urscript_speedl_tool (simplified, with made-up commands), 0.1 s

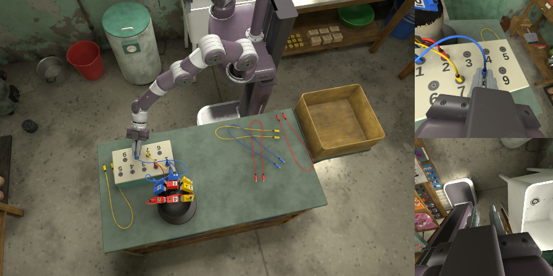R -104 1197 1333, 0 100 0, -20 0 98, 26. L -333 1308 505, -13 60 -79, -99 0 17, 11. Base. Camera 1446, 1 91 41, 100 -1 0

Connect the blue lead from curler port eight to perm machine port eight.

right: speedl(in_tool([-0.004, 0.001, 0.000, 0.00, 0.00, 0.00]), a=5)
right: rq_move(184)
left: speedl(in_tool([-0.011, 0.000, 0.006, 0.00, 0.00, 0.00]), a=5)
left: rq_move(254)
set_base([0.000, 0.000, 0.00])
